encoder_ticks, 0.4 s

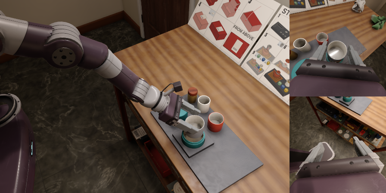R joints 57 13 40 129 70 46 -13, 265 -227 222, 41 60 -68, 88 -47 11, 94. L joints 4 35 71 44 -48 -32 -154, 625 139 133, 75 -34 -56, -42 -91 0, 64. Torso joints 824. Camera 419 -311 832, 7 65 -76, 98 -20 -8
2695,2201,2506,3520,2845,2567,1903,94,2093,2451,2856,2554,1507,1679,291,64,824

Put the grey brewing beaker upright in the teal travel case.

2695,2202,2506,3520,2845,2567,1903,94,2090,2478,2854,2533,1518,1676,280,58,824
